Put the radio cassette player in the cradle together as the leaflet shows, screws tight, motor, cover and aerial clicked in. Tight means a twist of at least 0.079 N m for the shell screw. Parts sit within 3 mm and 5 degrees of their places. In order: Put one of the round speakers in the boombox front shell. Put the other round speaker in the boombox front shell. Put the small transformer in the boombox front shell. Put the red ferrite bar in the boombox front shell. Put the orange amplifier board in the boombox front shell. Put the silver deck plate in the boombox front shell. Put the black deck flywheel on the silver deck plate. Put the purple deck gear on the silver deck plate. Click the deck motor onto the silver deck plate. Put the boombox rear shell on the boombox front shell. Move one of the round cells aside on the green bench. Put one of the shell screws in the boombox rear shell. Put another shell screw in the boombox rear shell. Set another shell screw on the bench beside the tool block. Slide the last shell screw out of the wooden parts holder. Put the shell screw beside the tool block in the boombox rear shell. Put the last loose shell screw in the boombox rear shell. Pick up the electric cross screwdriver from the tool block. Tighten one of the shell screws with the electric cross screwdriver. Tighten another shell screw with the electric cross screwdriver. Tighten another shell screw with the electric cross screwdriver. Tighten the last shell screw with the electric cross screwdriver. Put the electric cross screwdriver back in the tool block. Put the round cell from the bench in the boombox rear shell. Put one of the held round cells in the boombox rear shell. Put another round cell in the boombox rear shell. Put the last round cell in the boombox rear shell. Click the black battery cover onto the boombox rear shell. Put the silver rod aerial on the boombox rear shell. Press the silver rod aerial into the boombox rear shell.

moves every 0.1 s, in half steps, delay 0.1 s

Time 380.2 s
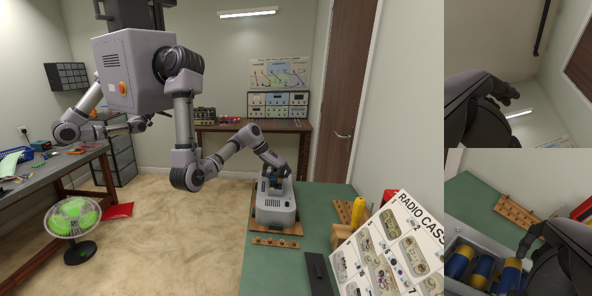C521 R549613458501600500594499467027t515518609i523574610m505545563r488543556l472540551e468581410 L421551569575517564492598484096t515512623i526395624m505394625r484394622l460398603e333557474

R500520500
R498520501
R500518500
R500510500
hold
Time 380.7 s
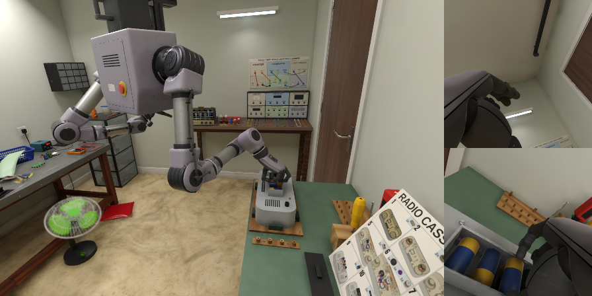C521 R549618459500600500595500468027t515518609i523574610m505545563r488543556l472540551e466581410 L421551569575517564492598484096t515512623i526395624m505394625r484394622l460398603e333557474

hold
Rt500504499i500497499
R500502500t500500501i500499500
Rt500499500i500501500
hold
Rt500498500i500502500
Rt500498500i500502500
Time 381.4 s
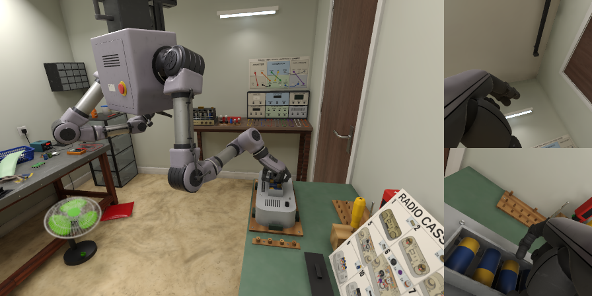C521 R549618459500600500595500468027t515518609i523574610m505545563r488543556l472540551e466581410 L421551569575517564492598484096t515512623i526395624m505394625r484394622l460398603e333557474

Rt500495502i500505501
Rt500495502
Rt500495502i500505501
R497498500i500503501
R497488500t500496501i500499500
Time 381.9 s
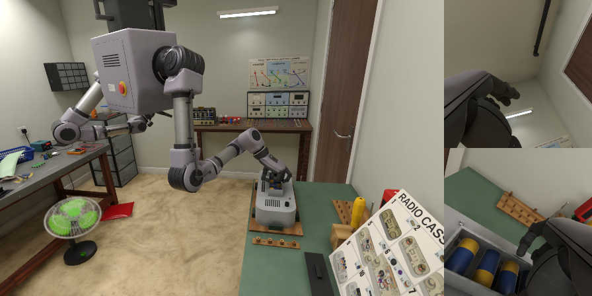C521 R549617458501600500595499468033t515515609i524579611m505545563r488543556l472540551e466581410 L421551569575516564492598484096t515512623i526395624m505394625r484394622l460398603e333557474

R497476500m500500501
R502462499t500501500m500499505r500498504l500499504
R503464500t500503499m500498507r500499505l501498505
R501474502m500499507r500499505l501498506
R500486500m500500505r500499505l500499504
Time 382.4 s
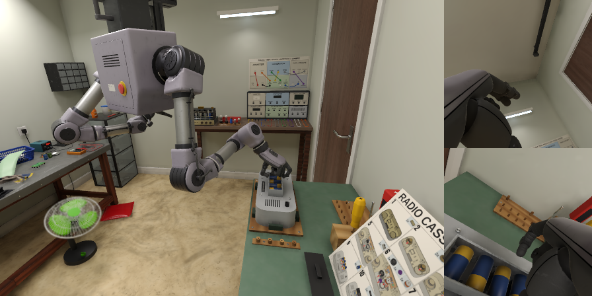C521 R549610458501600500595500468033t515514610i524579611m505543569r488541560l473538555e468581410 L421551569575517564492598484096t515512623i526395624m505394625r484394622l460398603e333557474

R500494500m500500503r500499505l500500503
Rm500500502
hold
Rm500500501
Rt500500501i500501502m500500501
Rt500496507i500506509m500501512
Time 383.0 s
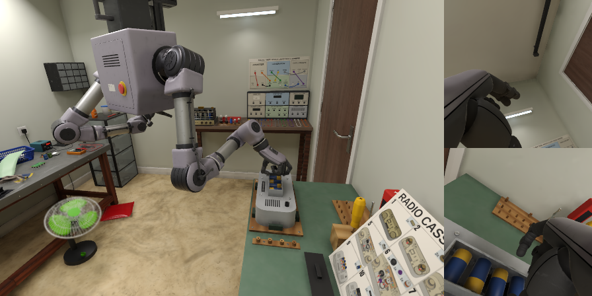C521 R549609458501600500595499468032t515514610i524579611m505543574r489540566l473538559e469581410 L421551569575517564492598484096t515512623i526395624m505394625r484394622l460398603e333557474

Rt500487513i501516514m500509532
Rt500478512i502522510m500537546
Rt500480506i501517504m500559536
Ri501506500m500545516
Rt500495499i500502499m500528501
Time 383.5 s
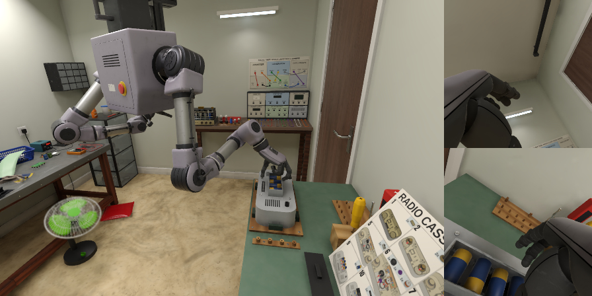C521 R549609458501600500595500468092t515491624i526605625m505590626r489540566l473538559e469581410 L421551569575517564492598484096t515512623i526395624m505394625r484394622l460398603e333557474

hold
hold
R503496488500504500500t500503501i500500499m500494500
R509494473500506500500t500507501i500496499m500489500
R516492446499510498500t500510501i499494499m500487500
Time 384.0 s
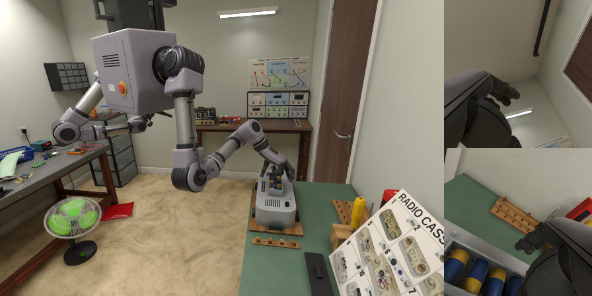C521 R550608456501600500594499466093t515491624i525598627m505600625r489540566l473538559e471579406 L421550569575517564492598484096t515512623i526395624m505394625r484394622l460398603e333557474

R521490427499514498500t500511500i499493499m500489500
R524496415499516498500t500510500i499493499m500490500
R527508415499516498500t500510500i499491500m500490500
R523516426499514498500t500510500i499490500m500489500
R516520446500512500500t500511500i499490500m500489500
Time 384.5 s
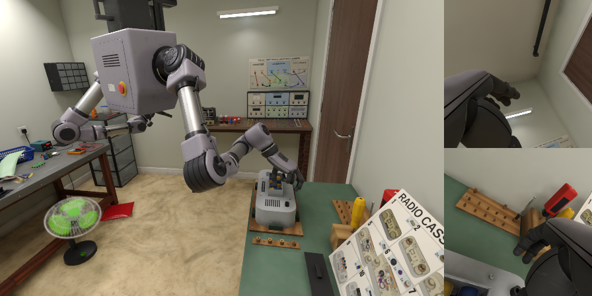C521 R556609435502600499589497454060t515508624i524584625m505582625r489540566l473538559e488558378 L421551569575517564492598484096t515512623i526395624m505394625r484394622l460398603e332557474

R510518467500508500500t500511500i499490500m500489500
R507512479500506500500t500510500i499490500m500490500
R504504489t500510500m500495500
Rt500503500i500495500m500497500
R500500500t500503500i500496500
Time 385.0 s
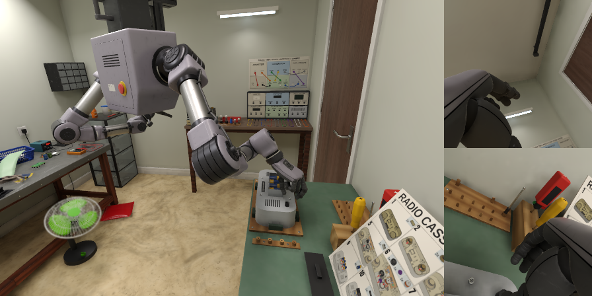C521 R557612430502600499586498450033t515522624i523572625m505569625r489540566l473538559e493551373 L421551569575517564492598484096t515512623i526395624m505394625r484394622l460398603e333557474

Ri500499500
Rt500501500i500499500 B499500500
Rt500501500i500499500 B495499503
Rt500506499i500496499m500497499r500500499l500500499 B488496508
Rt500502500i500499500m500500501r500499500l500500501 B480494514
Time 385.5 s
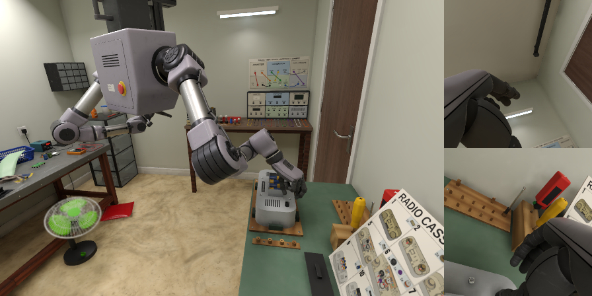C521 R557612430502600499587498450028t515525624i522568625m505568625r489540566l473538559e493551372 L419550567574516565492598484096t515512623i526395624m505394625r484394622l460398603e332557471

Ri500501500m500501500 B471492520
Rr500500501l500500501 B463489525
Rt500499500 B456486530
B450485534
B444483538
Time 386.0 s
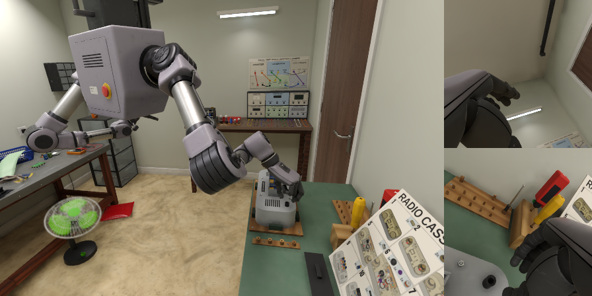C521 R552612424502600499591498458028t515526624i522569625m505569625r489540566l473538560e493551363 L403551550569517571493598483096t515512623i526395624m505394625r484394622l460398603e325557451

B439481542
B436479544
B433478547
B433479546
B431478547
